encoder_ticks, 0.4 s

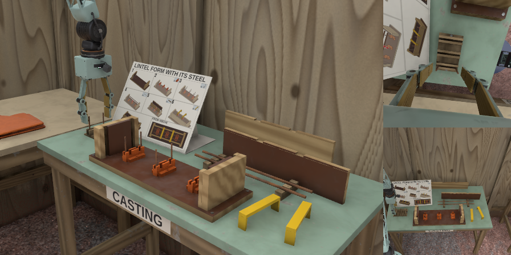R joints -4 34 126 1 21 -87, 634 44 931, 0 0 -100, -100 0 0, 98. Torso joints 152. Base. Camera -268 -1282 1462, 70 63 -35, 67 -74 2
2001,2435,3476,2056,2283,1062,98,152,0,0,2048

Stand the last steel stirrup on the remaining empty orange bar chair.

2001,2441,3480,2057,2270,1061,98,153,0,0,2048
